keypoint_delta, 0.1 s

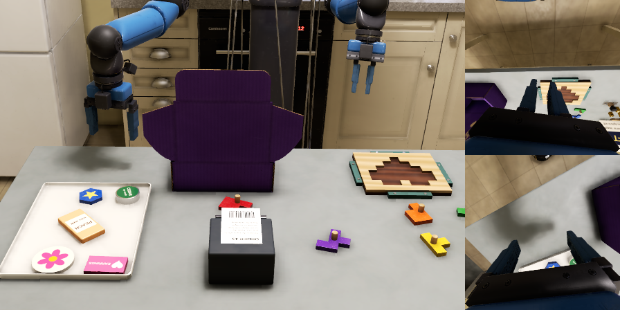R -280 642 1245, 0 100 0, 97 0 -26, 94. L 345 595 1411, -9 94 -33, 97 0 -25, 24. Base. Camera 737, 1 49 87, 100 -1 0

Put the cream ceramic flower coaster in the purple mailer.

R498502498501500501501499501 L498500498501501501501501501 B520484511
